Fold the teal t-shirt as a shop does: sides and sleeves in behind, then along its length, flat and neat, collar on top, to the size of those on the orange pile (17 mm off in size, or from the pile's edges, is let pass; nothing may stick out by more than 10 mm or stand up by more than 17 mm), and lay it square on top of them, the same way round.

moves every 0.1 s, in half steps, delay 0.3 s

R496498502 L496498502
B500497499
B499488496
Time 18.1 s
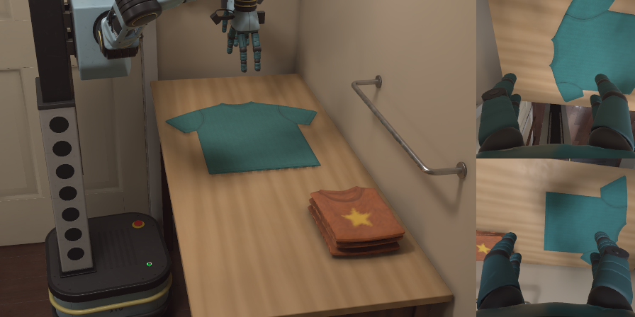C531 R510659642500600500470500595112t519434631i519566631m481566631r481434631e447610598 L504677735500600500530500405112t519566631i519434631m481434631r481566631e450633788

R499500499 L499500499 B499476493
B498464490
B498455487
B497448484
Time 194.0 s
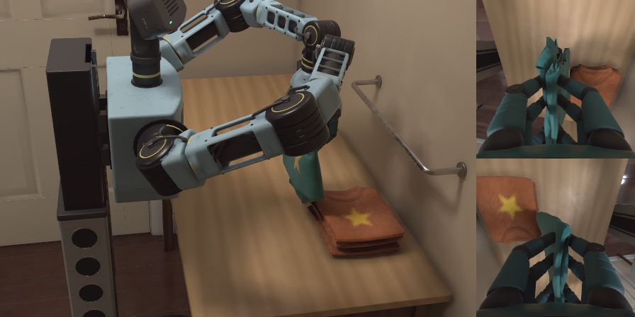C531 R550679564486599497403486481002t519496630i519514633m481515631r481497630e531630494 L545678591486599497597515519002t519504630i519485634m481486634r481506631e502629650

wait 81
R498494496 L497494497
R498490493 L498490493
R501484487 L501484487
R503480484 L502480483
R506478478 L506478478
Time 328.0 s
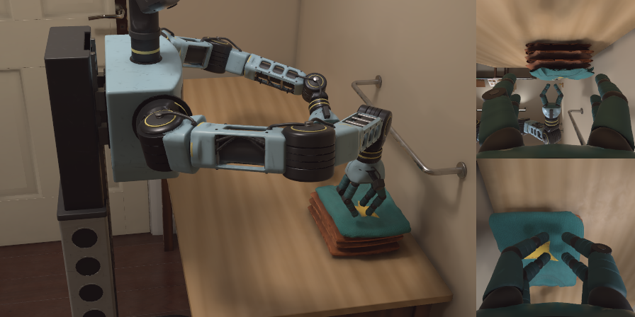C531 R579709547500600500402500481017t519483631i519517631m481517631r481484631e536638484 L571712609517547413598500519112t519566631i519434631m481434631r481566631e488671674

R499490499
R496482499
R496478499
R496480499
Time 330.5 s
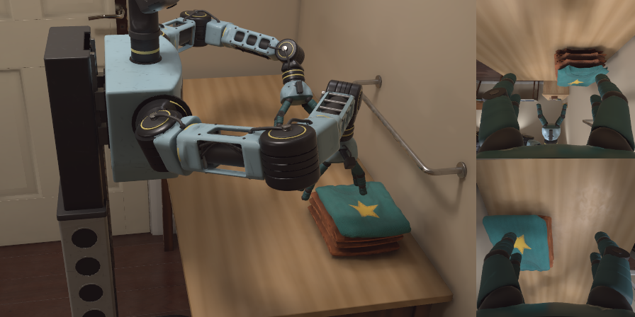C531 R558691537501600500402501481112t519434631i519566631m481566631r481434631e525632466 L546696613514574434598499520112t519566631i519434631m481434631r481566631e471654687

R456486471 L445480496527500505500
R466492478 L457486497520500504500
R478494486 L474492499513500503500
hold
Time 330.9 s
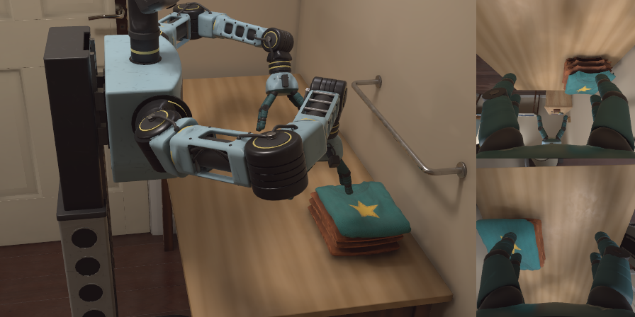C531 R549688532500600501402501481112t519434631i519566631m481566631r481434631e519632460 L536692613511584448598499520112t519566631i519434631m481434631r481566631e469650688

R494498498
hold
hold
hold
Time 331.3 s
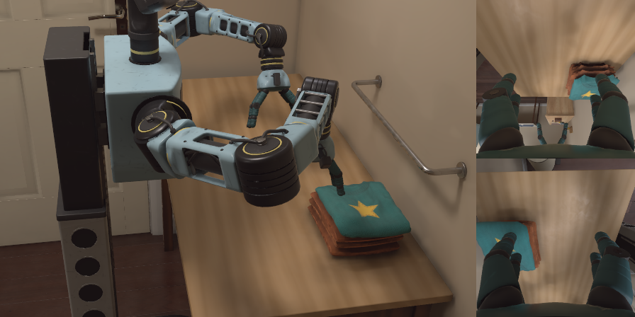C531 R546687529500600500402500481112t519434631i519566631m481566631r481434631e517632458 L532691613510588454598500520112t519566631i519434631m481434631r481566631e469649688

hold
L497498497
L497498495
hold
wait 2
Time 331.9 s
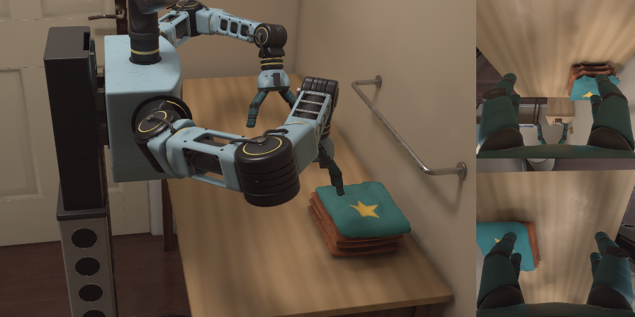C531 R546687529500600500402500481112t519434631i519566631m481566631r481434631e517632458 L532691613509588454598500520112t519566631i519434631m481434631r481566631e469649688

hold
hold
hold
hold
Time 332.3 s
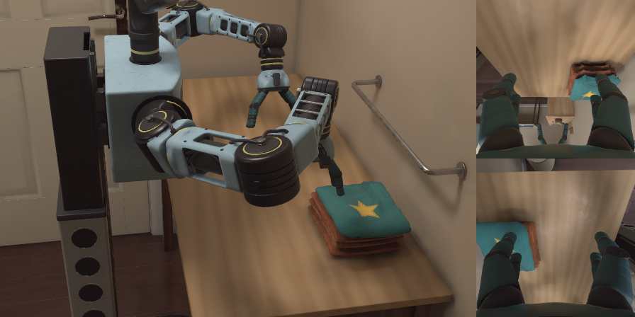C531 R546687529500600500402500481112t519434631i519566631m481566631r481434631e517632458 L532691613510588454598500520112t519566631i519434631m481434631r481566631e469649688

hold
hold
hold
hold
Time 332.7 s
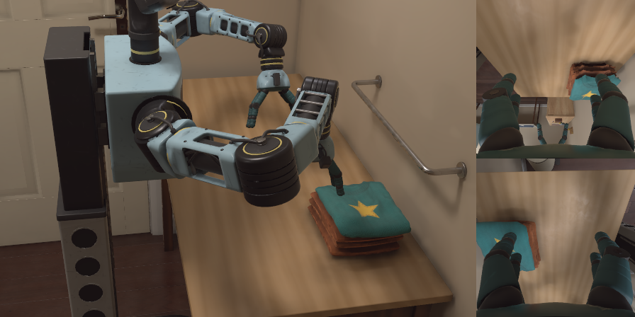C531 R546687529500600500402500481112t519434631i519566631m481566631r481434631e517632458 L532691613509588454598500520112t519566631i519434631m481434631r481566631e469649688

hold
hold
hold
hold
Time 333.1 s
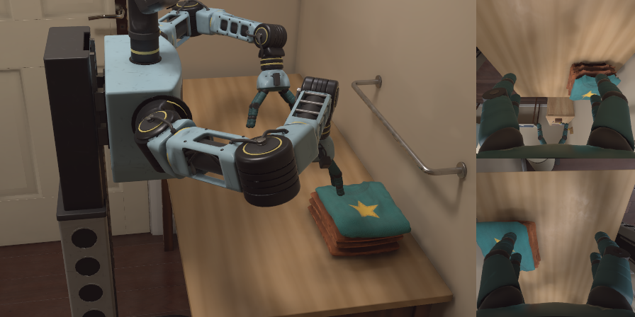C531 R546687529500600500402500481112t519434631i519566631m481566631r481434631e517632458 L532691613509588454598500520112t519566631i519434631m481434631r481566631e469649688

done
